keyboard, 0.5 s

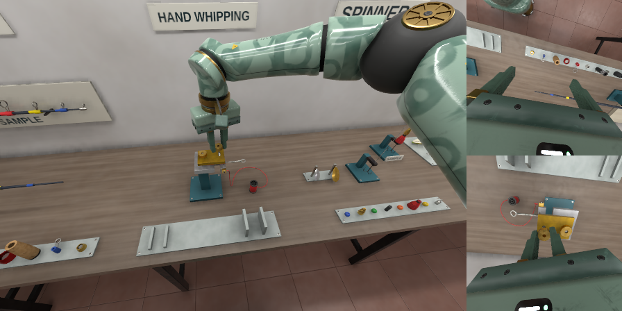R -42 329 367, 0 100 0, -90 -1 -44, 22. L -465 241 134, 0 100 0, -99 0 -14, 110. Base. Head -8 45. Camera 524, 0 71 71, 100 0 0

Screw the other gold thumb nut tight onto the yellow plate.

R> d1 f7 x22
